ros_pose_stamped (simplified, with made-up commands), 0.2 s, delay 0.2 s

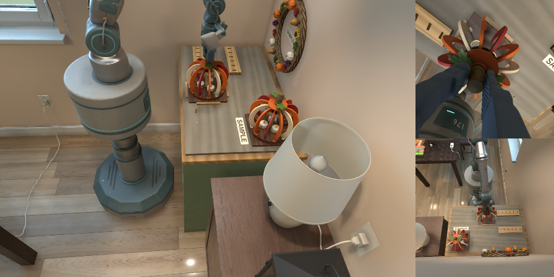R 461 66 1034, 1 -1 -100, 36 -93 1, 26. Base. Camera 321 -987 1755, 10 63 -77, 99 -8 6
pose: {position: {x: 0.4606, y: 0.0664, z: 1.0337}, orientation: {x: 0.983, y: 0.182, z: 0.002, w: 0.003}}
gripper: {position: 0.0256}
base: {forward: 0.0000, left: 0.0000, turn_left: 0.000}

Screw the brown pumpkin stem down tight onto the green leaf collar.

pose: {position: {x: 0.4607, y: 0.0668, z: 1.0345}, orientation: {x: 0.983, y: 0.182, z: 0.002, w: 0.003}}
gripper: {position: 0.0367}
base: {forward: 0.0001, left: 0.0000, turn_left: 0.000}
